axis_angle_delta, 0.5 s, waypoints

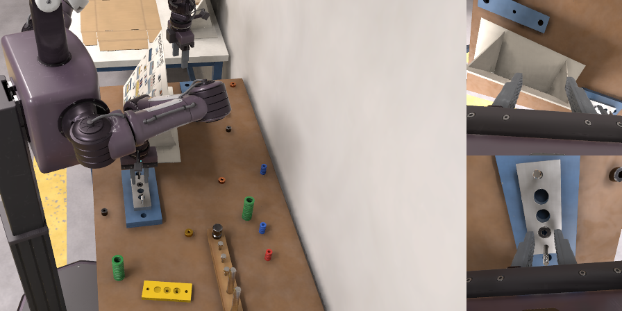R 254 -4 67, 0 0 -100, -96 27 0, 28. L 502 248 302, 0 0 -100, 0 -100 0, 62. Base. Camera -149 -1166 1401, 38 60 -70, 88 -46 8

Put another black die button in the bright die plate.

right position: 7.6 -17.5 6.9; rotation: 0.01 0.00 1.00 11.3
left position: 0.0 -0.1 0.0
base: 0.0 0.0 0.0
